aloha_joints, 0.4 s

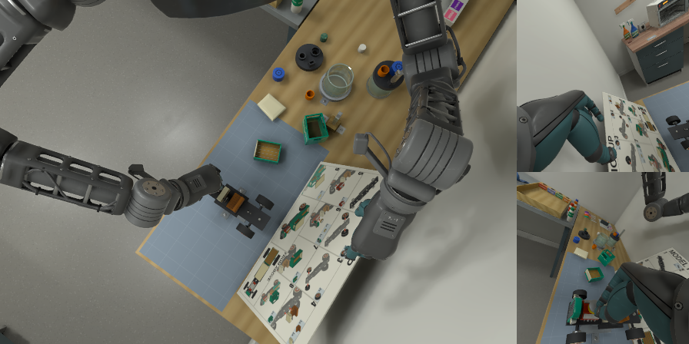R joints 66 67 -100 118 102 -47 -67, 338 -185 165, -1 -1 -100, -23 97 0, 0, tips 15 34 125, 17 47 124, 6 44 74, -10 40 66. L joints 44 17 -30 111 39 -99 12, 537 67 406, 0 0 -100, -82 57 0, 35, tips 15 -12 124, 15 -81 125, 7 -44 74, -10 -40 66. Torso joints 581. Base. Camera 492 -100 1040, -16 5 -99, 28 96 1
[0.771, 0.304, -0.527, 1.935, 0.681, -1.726, 0.204, 0.37, 0.015, -0.012, 0.124, 0.015, -0.081, 0.125, 0.007, -0.044, 0.074, -0.010, -0.040, 0.066, 1.160, 1.165, -1.743, 2.058, 1.789, -0.817, -1.173, 0.00, 0.015, 0.034, 0.125, 0.017, 0.047, 0.124, 0.006, 0.044, 0.074, -0.010, 0.040, 0.066, 0.581, 0.000, 0.000, 0.000]

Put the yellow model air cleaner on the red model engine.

[0.770, 0.305, -0.527, 1.936, 0.682, -1.726, 0.204, 0.37, 0.015, -0.012, 0.124, 0.015, -0.081, 0.125, 0.007, -0.044, 0.073, -0.010, -0.040, 0.066, 1.132, 1.154, -1.750, 2.035, 1.780, -0.795, -1.194, 0.01, 0.015, 0.043, 0.125, 0.016, 0.051, 0.125, 0.006, 0.043, 0.075, -0.010, 0.040, 0.067, 0.581, 0.000, 0.000, 0.000]
